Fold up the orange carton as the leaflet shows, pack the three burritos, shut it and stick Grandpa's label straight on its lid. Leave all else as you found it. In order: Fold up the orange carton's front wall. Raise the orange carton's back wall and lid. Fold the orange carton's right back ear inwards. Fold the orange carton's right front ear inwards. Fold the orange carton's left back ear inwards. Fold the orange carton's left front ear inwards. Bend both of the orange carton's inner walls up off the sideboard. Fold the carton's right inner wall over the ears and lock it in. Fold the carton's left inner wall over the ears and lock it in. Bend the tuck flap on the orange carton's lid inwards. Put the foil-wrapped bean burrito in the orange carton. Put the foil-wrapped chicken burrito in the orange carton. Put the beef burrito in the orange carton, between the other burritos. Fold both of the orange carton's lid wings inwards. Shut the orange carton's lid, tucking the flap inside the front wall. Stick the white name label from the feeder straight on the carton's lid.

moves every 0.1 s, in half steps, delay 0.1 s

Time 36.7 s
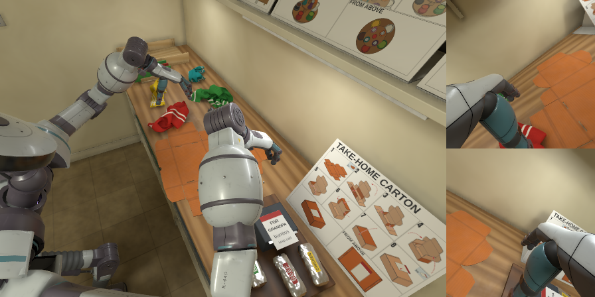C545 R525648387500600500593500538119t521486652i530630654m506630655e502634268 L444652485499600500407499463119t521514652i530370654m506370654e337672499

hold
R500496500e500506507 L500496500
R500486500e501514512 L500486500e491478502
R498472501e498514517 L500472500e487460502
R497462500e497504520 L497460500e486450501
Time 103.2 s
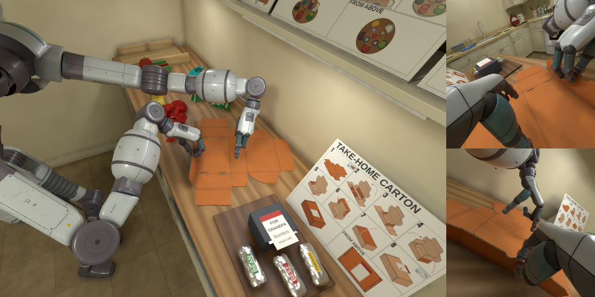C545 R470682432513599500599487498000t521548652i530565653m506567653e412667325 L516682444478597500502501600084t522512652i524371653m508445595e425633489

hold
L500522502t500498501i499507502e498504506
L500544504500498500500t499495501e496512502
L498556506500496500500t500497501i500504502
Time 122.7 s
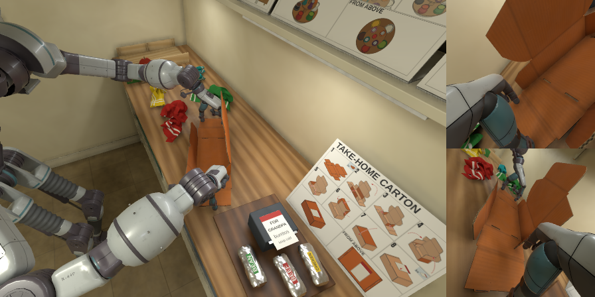C545 R498688387523597507528487595075t521493653i521623655m508555593e397652285 L487693498500600500401500517057t522495653i521389655m509446593e362656557

R496506534480470492500
R500502540480470496500i501500500 Lt508492501
R506500544482472498500
R512500554486480500500 Li501504500
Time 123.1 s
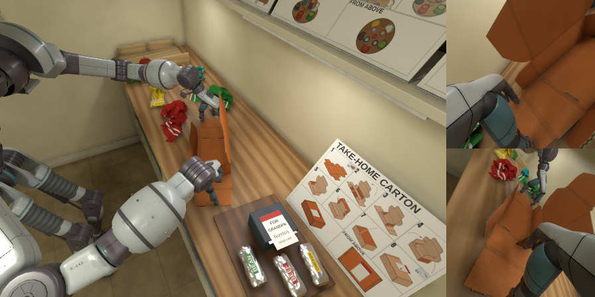C545 R496688392531595499507499600075t521493653i521622655m508555593e403650289 L487693498500600500401500517057t521495653i521390655m509446593e362656557

R520506566494490502500i500502500
R532512568498498504500
R542518560498500506500i500503499 Lt507492501i500505500
R542516544498500506500
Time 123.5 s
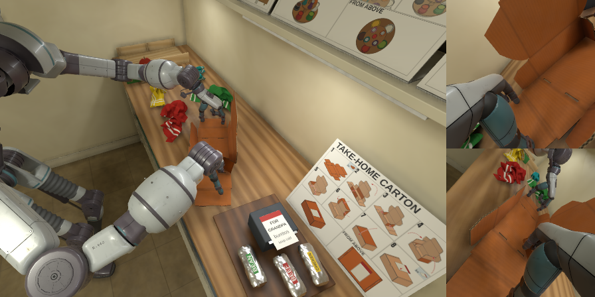C545 R499688404530595496497505600075t521493653i522622655m508555593e411650301 L487693498500600500401500516057t522495653i522389655m509446593e362656557

R526510522500500504500
Ri499505498 Li500505500
R506504500i499506498
R494500488500500498500 Lt507491500
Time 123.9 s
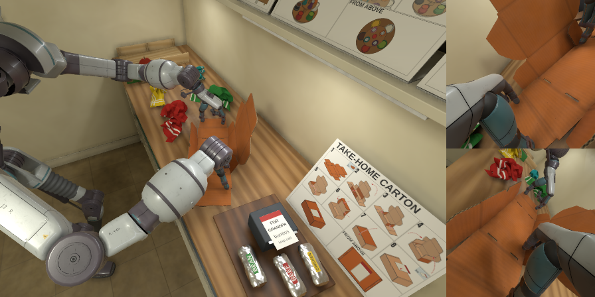C545 R504689410528596496497505600074t521493653i522620656m508555593e416650308 L487693498499600500401499516057t522495653i521389654m509446593e362656557

R472488462500502494500i499507498 Li500506501
R458480432502506494500i499506498e453490414
R465484412506516498500i499504498 Lt507490501
R466488418506516496500t500504500i500497500
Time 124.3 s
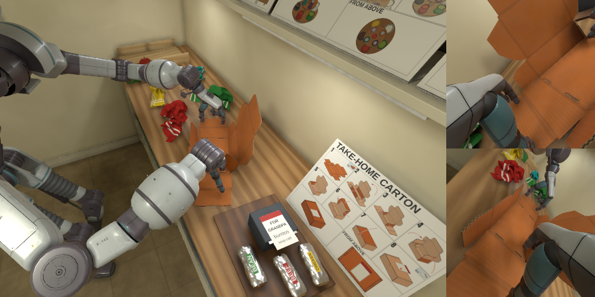C545 R498686402531595496499505600076t521493653i521625654m508555593e410649298 L487693498500600500401500516057t522495653i521389654m509446593e362656557

R450484444502506486500t500507500i500493500
R430474470498496474500t500510500i501493499 Lt507490501
R416470482496490470500t500511500i500493499
R414470483496490470500t500506500i500493499
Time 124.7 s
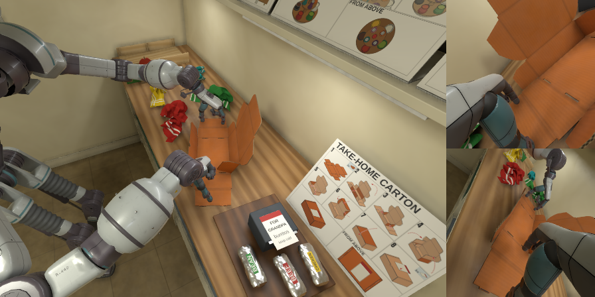C545 R488681389541591496505502600065t522500653i521616655m508555593e396647281 L487693498500600500401500516057t521495653i521390654m509446593e362656557

R414474486496492474500t500505500
R414488490498494482500t500504500i500495500 Li501507500
R416508496 Lt507489501
R436534496t500512500i501488500m500500497 Li501507501
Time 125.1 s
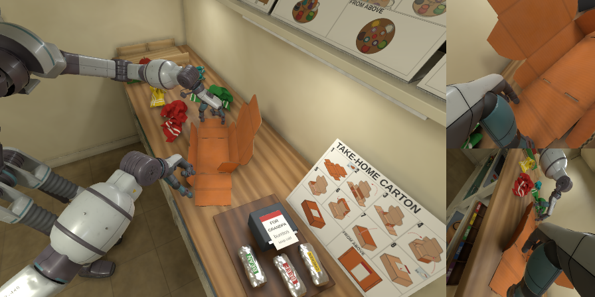C545 R469675386558581497500504600054t522507653i521609654m508555593e382644267 L487693498500600500401500516057t521495653i521389654m509446593e362656557

R472562496t500501500i500498500m500499500e470504486
R498566496
R508542500m500500502
Rt500498500
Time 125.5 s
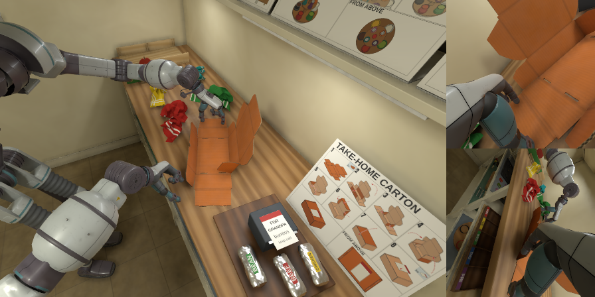C545 R460684385559581497499504600047t521512653i522604655m508554592e375645263 L487693498500600500401500516057t522495653i522389655m509446593e362656557

R506504502 Lt507489501i500508500
hold
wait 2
R508502502 Lt507488501
hold
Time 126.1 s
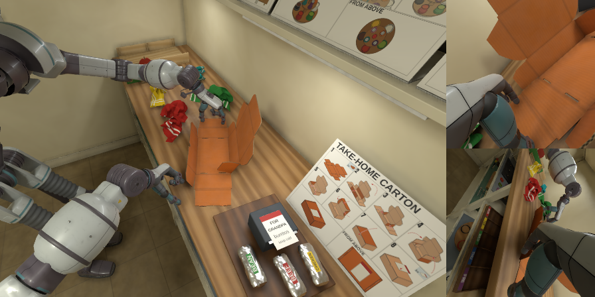C545 R460685385558581498499504600050t522510653i521606655m508554593e374645263 L487693498500600500401500516057t521495653i521390654m509446593e362656557

hold
Li501508501
hold
R508506502 Lt507488501
R532516506498498504500
R558526512498498510500 Lt507488501
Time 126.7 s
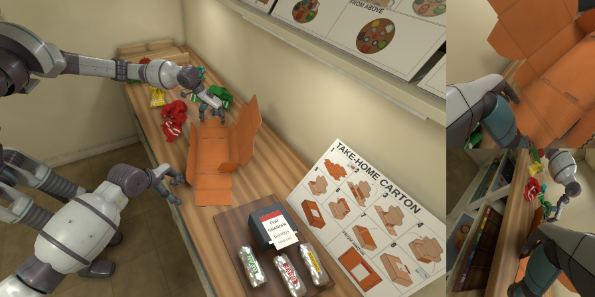C545 R461686385558581498499504600050t522510653i521606655m508554593e375645264 L487693498500600500401500516057t521495653i521389655m509446593e362656557

R570522512498500522500 Li501509501
R568512512498500532500
R568502516498500538500
R572508526496500542500
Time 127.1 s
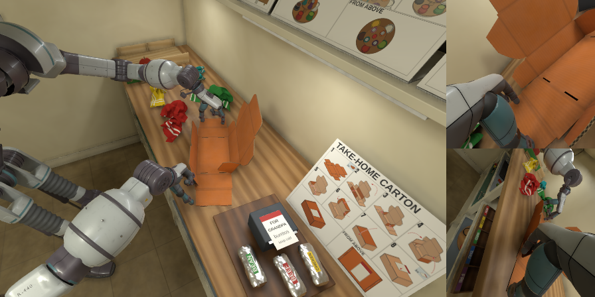C545 R473687387545589498497504600049t522510653i522605655m509554593e385647271 L487693498500600500401500516056t522494654i521389655m509446593e362656557

R568510538494502542500i499501500
R558506550494502542500 Li501510500
R544502554494502540500i500501500 Lt506488500
R532502558494502538500i499502500
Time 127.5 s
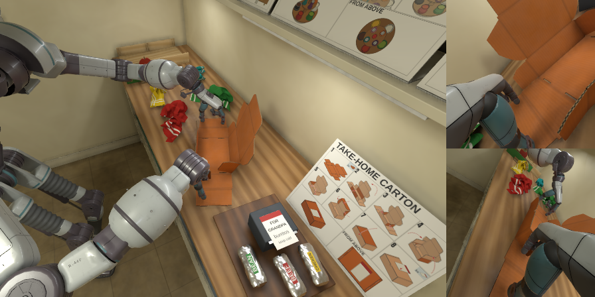C545 R483688394517599496495505600050t521510653i522605655m508554593e402648287 L487693498500600500401500516056t522495654i521390655m509446593e362656557

R512504568494502534500
R492508578496500526500e544500566
R468512570498500506500
R456514552500502486500
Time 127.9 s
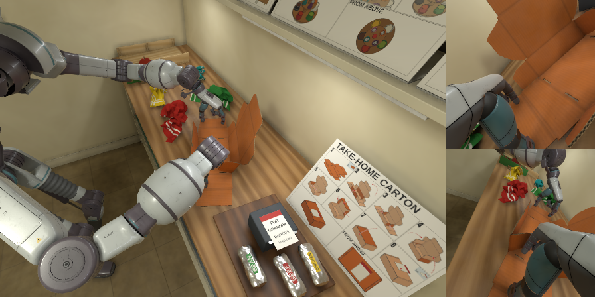C545 R482689408496600493494507600050t521510653i521606655m508554593e415647304 L487693498500600500401500516057t522495653i521390654m509446593e362656557

R466512530500500484500 Lt505486501i501508501
R486508512i501501500
hold
R510506500
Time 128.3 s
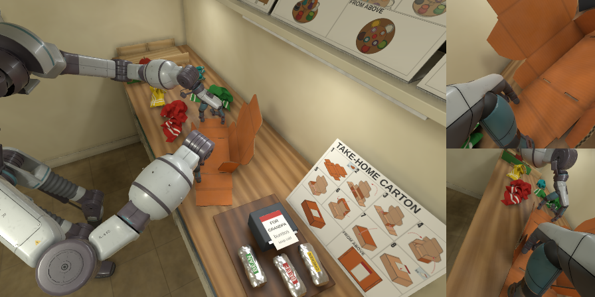C545 R476689413504600493495507600050t521510653i521607655m508555593e413649303 L487693498500600500401500516056t522494653i521390655m509446593e362656557

R532496480500500514500
R554486458500500524500
R550484442500500510500i500499499
R528492440500500488500i500499500 L500544500
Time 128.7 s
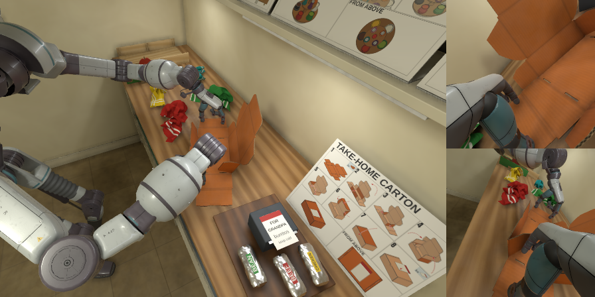C545 R483687407495600493494506600051t521510653i521607655m508555593e415648305 L487693498500600500401500516056t522494653i521390655m509446593e362656557

R514500438500500476500 L498522500
R516504440504500478500 L498492500t504488500i500505500
R530512448508500496500e478496470 L504466500500502498500t504495501i501501501
R542520456512500516500 L508442502498508496500t499511500i500490500
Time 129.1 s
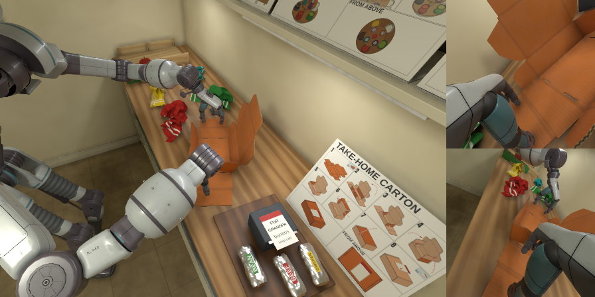C545 R487687395509600495495505600050t521510653i521606655m508555593e409647295 L486691498500600500401500516043t526484654i522396655m509446593e362656557

R534532472508500518500 L512450506496522496500t496521500i499483500
R514546488 L516474510494532498500t495519499i499486499
R502548498 L520482514492538498500t497512499
R500552498 L520482514492540498500
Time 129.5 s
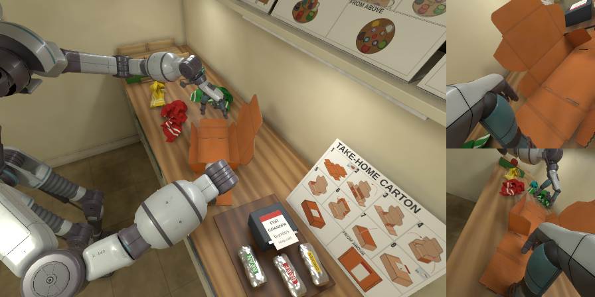C545 R492691390500600501495499600050t522510653i522606655m508555593e410647296 L489682499502600497405502532072t522505654i521378655m509446593e363652558

R500556498 L524486512492540496500
L530490510492540498500
L532492510492540498500i500496499
L532488510492538498500
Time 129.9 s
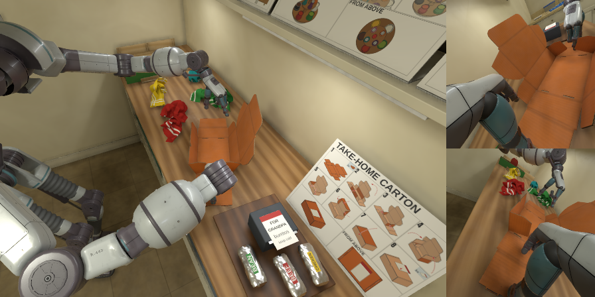C545 R492691390501600501495499600051t521508653i521605654m508555593e409648297 L493678501503600491419507558074t522507653i521381656m509446593e367649558

Rt500502501i500502501 L530490510492538498500
L532488508492538498500
Rt501503501 L548492508494532500500
Ri500503500 L564494508496524500500
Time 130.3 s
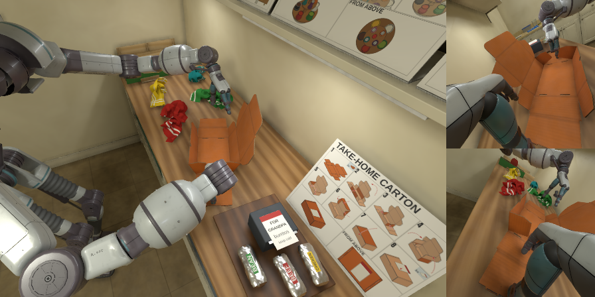C545 R492691390501600501495499600050t521509653i521605655m508555593e410648297 L498674503502599485438513577076t522507653i521377655m509446593e375649553

L574514502498514502500
Rt501503500 L570540494
Ri500503500 L546566486
L518576482
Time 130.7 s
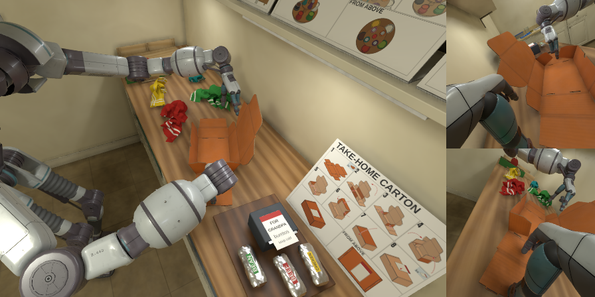C545 R492691390500600501495499600050t521509653i521606654m508555593e410648297 L510678503500598482446515583076t522507653i521377655m509446593e390646542

L504558488
L504528494
R500556498i500503501
hold
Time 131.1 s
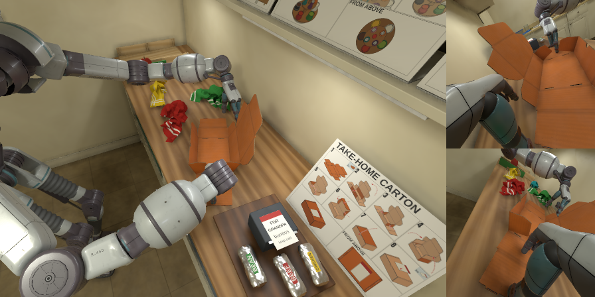C545 R492691390500600501495499600051t521509653i521606654m508555593e410648297 L510686501500599483445514582076t522507653i521377655m509446593e390650540

hold
Rt501503501
L510508502
L512510500
L512510500
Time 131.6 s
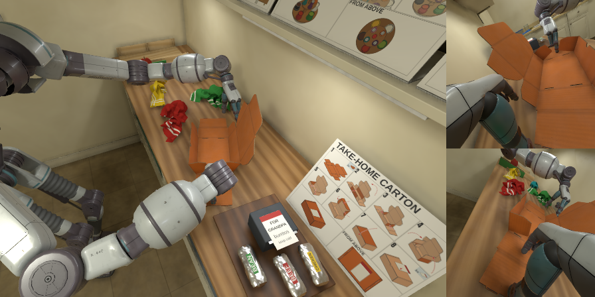C545 R492691390501600501495499600050t521510653i521606655m508555593e410648297 L510686501500599483445514582076t522507653i521377655m509446593e390650540

hold
hold
L474514494502500492500e456516534
Ri500504500 L440518488504500486500
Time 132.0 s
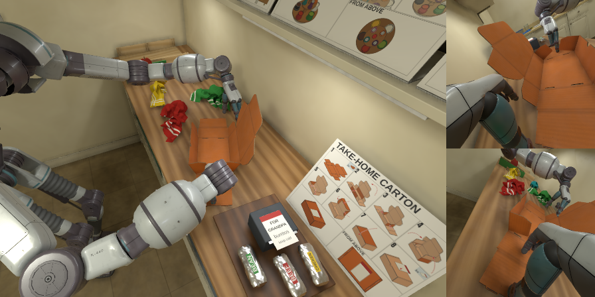C545 R492691390501600501495499600050t521510653i521606655m508555593e410648297 L511686501500599483445514582076t522507653i521377655m509446593e390650539

L432516488508506480500
L450508488510514476500
L466512484514520476500
L476512480518524478500i502501500
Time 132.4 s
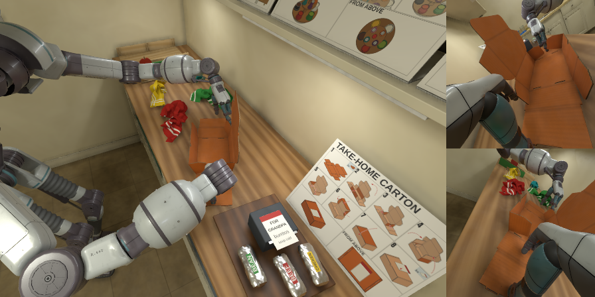C545 R492691390501600501495499600050t521509653i521605655m508555593e410648297 L499687499514598488451517585076t522507653i520377655m509446593e374655550

L484512478520526482500
L488514478522528486500
L496512472522530490500
Rt502503500 L502506466522532494500i500494498
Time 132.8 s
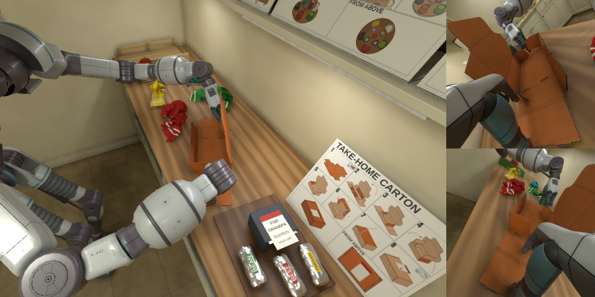C545 R492691390501600501495499600050t521510653i521606655m508555593e410648297 L494689495527596498469511594073t522507653i522382656m509446593e370656552

L508502458520530498500i500492497
L514500454518528500500i500491496
L524506440510518502500i500489496
L534510430504506504500i500490496
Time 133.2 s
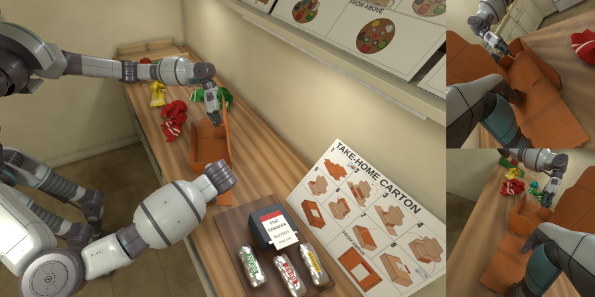C545 R492691390501600501495499600050t521510653i521606655m508555593e410648297 L494688487532595506490497599074t522507653i522380656m509446593e377654549

L546518436500500508500i500492497
L552518452500500508500i499495498
L540516474i499498500
Li499501501
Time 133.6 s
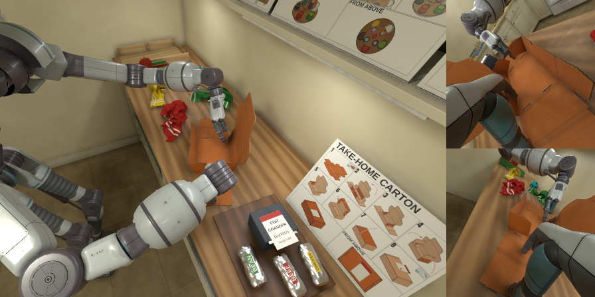C545 R492691390501600501495499600050t521510653i521606654m508555593e410648297 L501689475528596506494496600079t522507653i522371652m509446593e388655539

L508508502i500503502
L502504506i500505502
L478494532500496498500i500505502e466492540
L454482564498494494500t500499500i500506501
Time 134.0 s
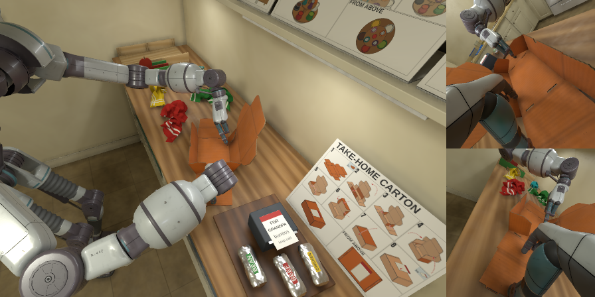C545 R492691390501600501495499600050t521510653i521606654m508555593e410648297 L502690474528596506494495600078t522507654i521372653m509446593e389655537

L446480588496488492500t500496500i500508501
L447486590494486492500t500492500i500510500
L434480562498494482500t500490500i500510500
L412470529504506472500t500490500i500511500
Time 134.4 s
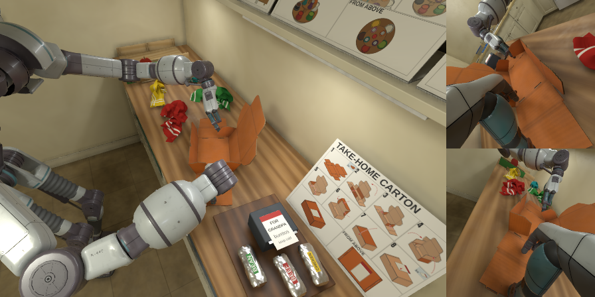C545 R492691390501600501495499600050t521510653i521606655m508555593e410648297 L491685490533594507486498599069t522503654i522382655m509446593e373653552

L398464511508512466500t500491500i500505500
L396468509508512468500t500497500i500505500e372450575
Rt501503501 L396486503504508482500t500498500
L404510497
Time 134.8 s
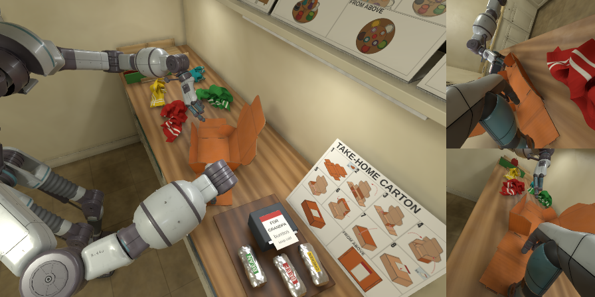C545 R492691390501600501495499600050t521510653i521606654m508555593e410648297 L471676494554584509490496599053t522492654i522392655m509446593e347647568

Ri500504501 L442550500t500489500i501511500m500500497
L482578504t500500499i500501500m500500499
L506564504t500497500i500504500
Rt501502500i500503500 Lt499504500i499494500m500500502
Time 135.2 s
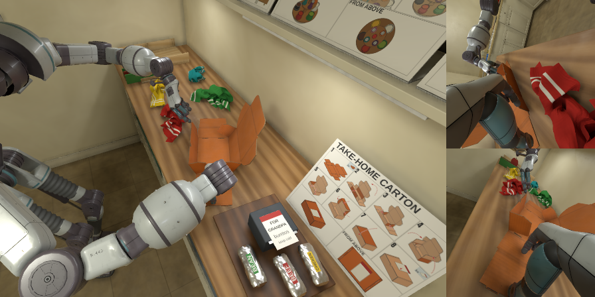C545 R492691390501600501495499600050t521510653i521606655m508555593e410648297 L457683495556582508492496600044t522487654i522400655m509446591e333641574

Rt501507500i501495500m500500498 Lm500500501
Rt501514499i501488499m500499496 L506506500500500500500
Rt501520499i502481499 Lt500501500
Rt501516499i502485499m500500496
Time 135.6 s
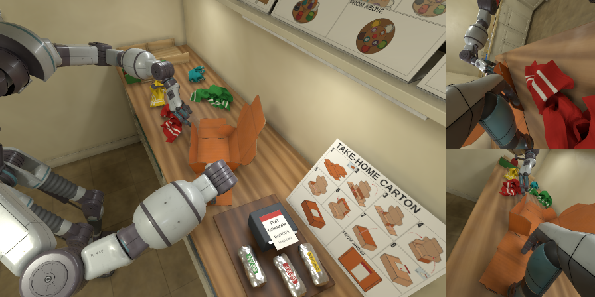C545 R492691390501600501495499600050t521509653i521605655m508554592e410648297 L457686495556582508492496600050t521490654i521394655m509446593e332642574

Rt501512500i501490500m500500496
Rt501509500i501493500m500500496
Rt501507500i501495500m500500496 L508504498
Rt501505500i501497500m500500496
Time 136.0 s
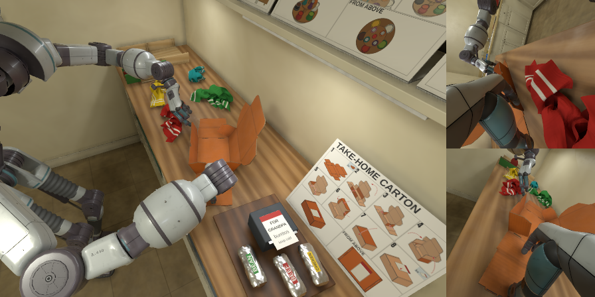C545 R492691391501600501495499600049t521510653i521604654m508554586e410648297 L457686495557582508492496600050t521490654i521394655m509446593e332641574

Rt500504501i500498501m500501497 L508504498
Rt500503501m500501500
Rt500502501i500499501m500500503
Rm500500504
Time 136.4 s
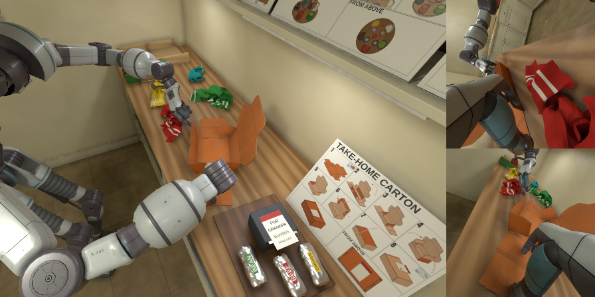C545 R492691391501600501495499600049t521510653i521605654m508555583e410648297 L457686495557582508492496600050t521490654i521394655m509446593e332642574

Rm500500504 L522514498500500504500
Rt501501500i501500500m500500503 L548526494500500508500
Rm500500503 L568528494500500516500
L574516496500500528500
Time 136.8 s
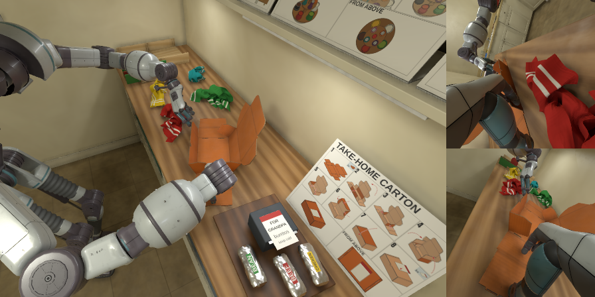C545 R492691391501600501495499600049t521510653i521605654m508555588e410648297 L462689494554584508492496600050t521491654i521394655m509446593e336645572

Ri500500501m500500502 L572504494498500536500
L574506484500498540500
L572504472502498540500
L566500460502498540500
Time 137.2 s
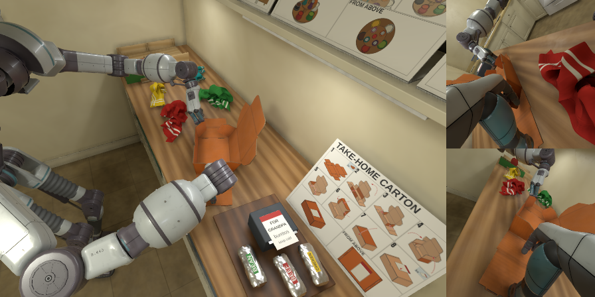C545 R492691391501600501495499600049t521510653i521605654m508554590e410648297 L474689492532595506493496600050t521491654i521394655m509446593e357652562

L554502452502498540500
L542504448502498540500
Rm500500501 L526506440502500536500
L506508428500500528500i500500499
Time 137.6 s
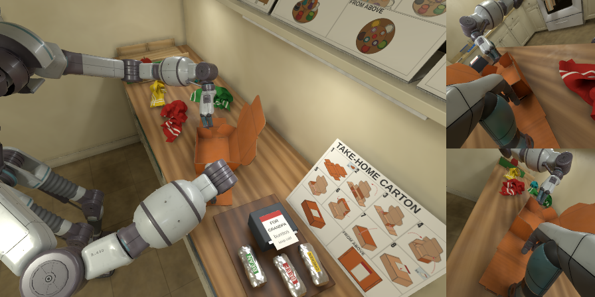C545 R492691391501600501495499600049t521510653i521605654m508554590e410648297 L482689483505600506495494600050t521491654i521394655m509446593e380652548

L484512428
L466516440502498494500i500499499e478516510
L466514460502500484500
L482510482
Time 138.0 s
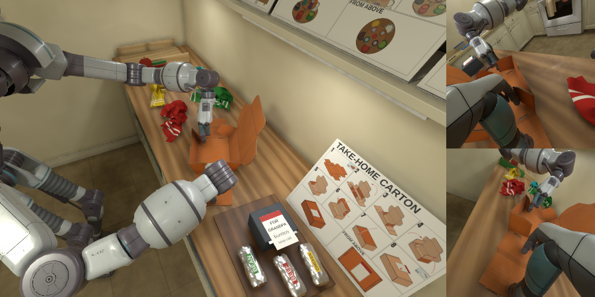C545 R492691390500600501495499600049t521510653i521605654m508554591e410648297 L477690469501600507495493600050t521491654i521394654m509446593e385654542

hold
Li500499501
L524502514498500508500
L548490542498500520500
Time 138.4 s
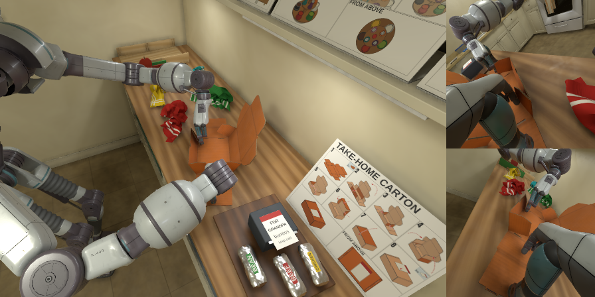C545 R492691391501600501495499600049t521510653i521605654m508554591e410648297 L475690468503600507495493600051t521491654i521393654m509446593e382655544

R502540496 L552484566500500514500
R502510496 L532490572502500492500i500501500
R500486488502502502500t501509499i501492500m500500499e496488486 L512500574498500476500t500498500i500503500
R498470478508502500500t501518498i502482499m500500497 L508502572492500478500t501496497i501506495
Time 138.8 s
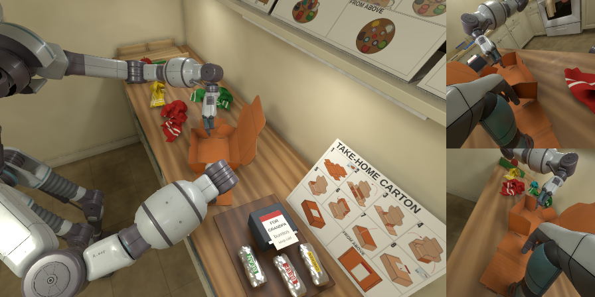C545 R492691390499600501494499600048t522511653i521606655m508554591e410648297 L483687481501600506495494600051t521491654i521393655m509446593e385651544

R494474456518500498500t502527496i503473497m500500496 L514506570482500490500t501492490i501509488
R490512432528498500500t502524496i503477497m500500496 L526516566472500504500t502489483i502510484
R496532434526500502500t499487498i498512495m500500504 L530520552474500508500t502491482i503509485
R500524466t499482494i498517491 L518516522486502506500t501493488i502509491
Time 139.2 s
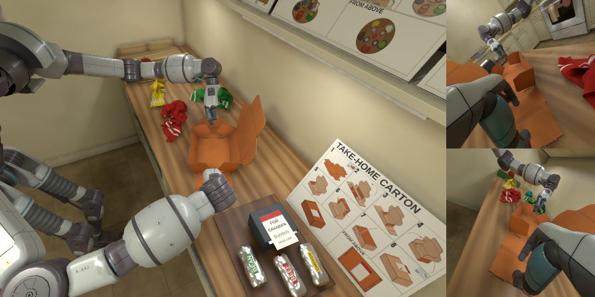C545 R491688380500599515495485599008t524538649i524578652m508554587e404648290 L487688495506599491495510599033t523479641i523406641m509446593e379652548

R502508496504500502500t500486487i499513486 L506508504t501493495i502509497
Rt502500484i502498486m500500502 Lt500492499i501506500
R496502502500500500500t502506489i502492492 Lt500491500i500505500
Rt501508495i502491497 Li500504500
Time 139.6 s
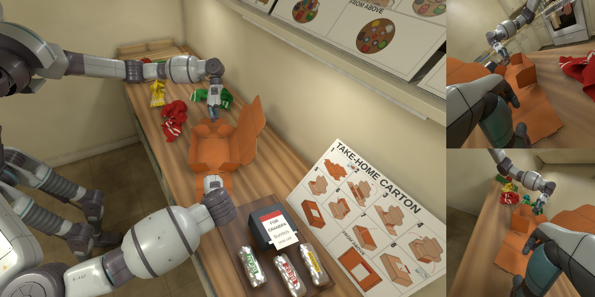C545 R491690379499598519495481598029t524523636i524592637m508554593e401651288 L488689496505599487495513599020t524471633i526415635m509446593e381652547

Rt500508499i501494500 Lt501503499i501505499
Rt500504500i501495500 Lt500505500i500501500
Rt500503500i500497500 Lt500501500
R500500500 L500500500t500497500
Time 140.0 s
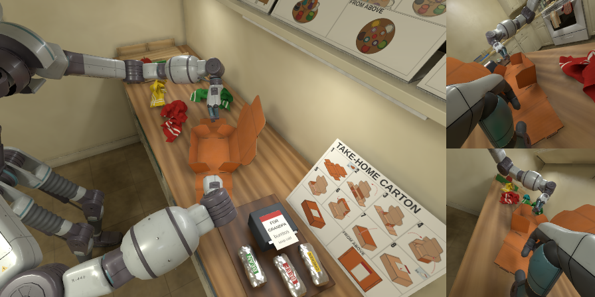C545 R491690378499598519495481598018t524531634i526584636m508554593e401651288 L488689496505599487495513599018t524471633i526419635m509446593e380652547

R500504498t500502500 L502504514494500502500t500496500
R498510494502500500500t500503500 L506514536486500506500t500497499i500503499
R498514494504500500500t500504499i501494498m500500499 L508520540484500508500t501492498i502509497m500500497
R500510498t501510496i502488495m500499496 L506516524t500499500i500501500m500499500
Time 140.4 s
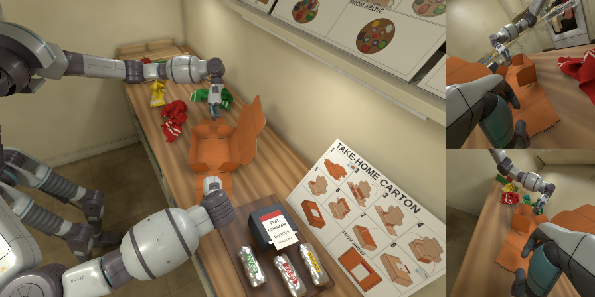C545 R491691377499598520495480598014t524533634i526582636m508554593e400651287 L489691501502598481495519598014t524467633i526419635m509446593e381653546

R500508500t500499500i500500499m500500501 L502508508t500500501i500497501m500500501
Rt499498501i499505502m500500501 L500506506
R498506498t499496502 L500508506
R500506500 L500510506
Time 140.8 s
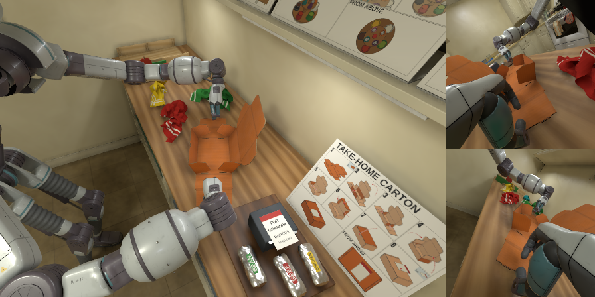C545 R491692377499598521495479598011t524535633i526580635m508554593e400652287 L489692503501598479495521598013t524465633i526419635m509446593e382653545

R500506500 L500510506
R500506500 L500508506
L498508506
R500506500 L498508506
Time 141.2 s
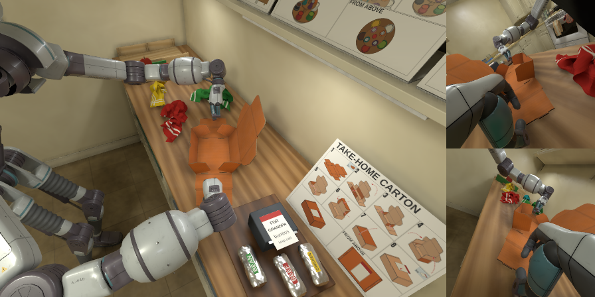C545 R491693377499598521495479598012t524535633i526582636m508554593e399652287 L489694504501598479495521598013t524465633i526418635m509446593e382653545

L500508508
R500506500 L500508506
L500506504
L500504502
